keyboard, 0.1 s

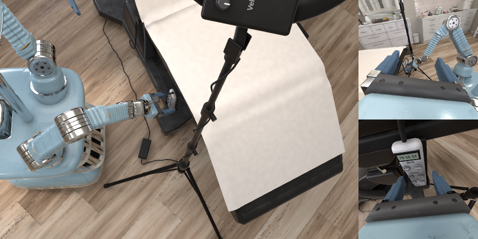R 88 1562 624, 76 53 37, 44 0 -90, 70. L -214 1200 851, 49 13 -86, -85 30 -44, 94. Camera 2181, 8 94 33, 100 -9 0

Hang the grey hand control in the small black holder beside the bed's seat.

R> a14 r1 s7
